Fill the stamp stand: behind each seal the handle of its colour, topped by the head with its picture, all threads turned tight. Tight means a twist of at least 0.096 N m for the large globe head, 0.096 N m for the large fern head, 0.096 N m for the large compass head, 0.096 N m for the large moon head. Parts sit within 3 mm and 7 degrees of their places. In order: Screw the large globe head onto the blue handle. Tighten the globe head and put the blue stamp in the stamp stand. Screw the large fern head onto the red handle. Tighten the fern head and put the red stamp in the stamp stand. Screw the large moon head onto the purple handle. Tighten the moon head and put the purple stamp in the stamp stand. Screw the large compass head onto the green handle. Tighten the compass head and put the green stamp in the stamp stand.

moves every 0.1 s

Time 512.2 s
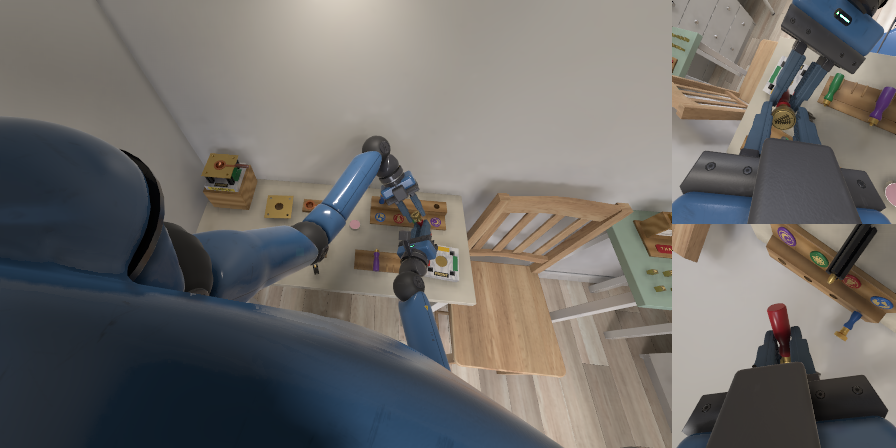C562 R565680346537528589428568509018e554651216 L560673349556565449419555480030e483636312

hold
L500500500500500500500
hold
hold
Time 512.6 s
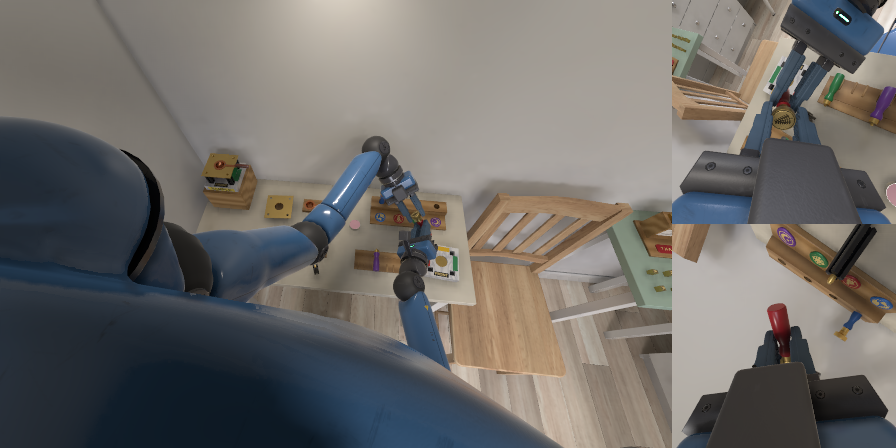C562 R565680346537528589428568508018e554651216 L560673349557565449419555480029e483636312

L500499500506507495500
L500499500514515488500
L500500500516517486500
R499500500500499500520 L500500500513515488500
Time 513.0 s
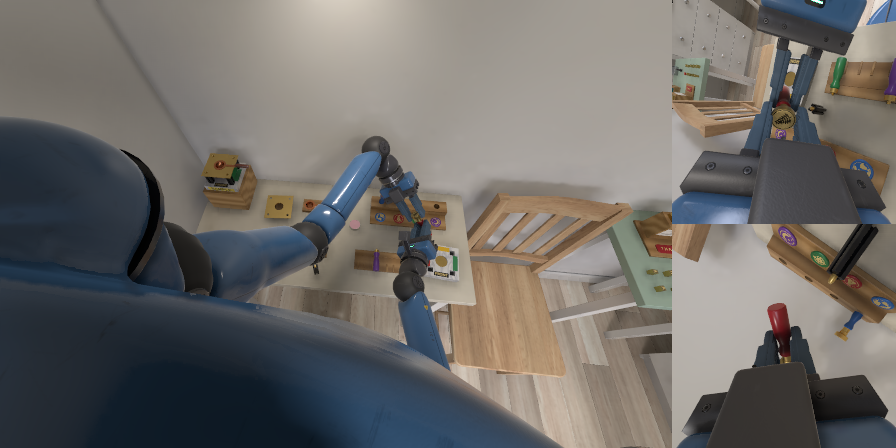C562 R565679346537527589428569509019e554651216 L560673349557565450427569507029e482636311

L500500500508510493500
hold
L500499499501501499500
hold
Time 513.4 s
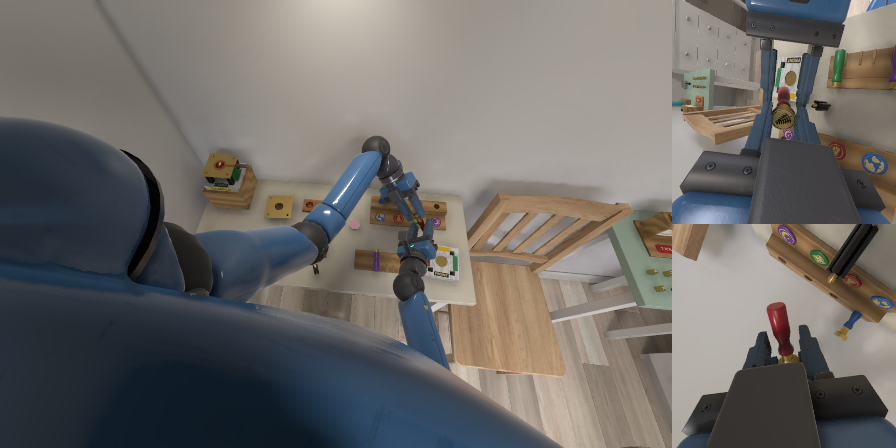C562 R565679347537527589428569509039e553651216 L560673349557565449431571514029e483636312

hold
R500500499 L500500500
R499499495 L500501503500498503500
R497497491 L501502507500494507500
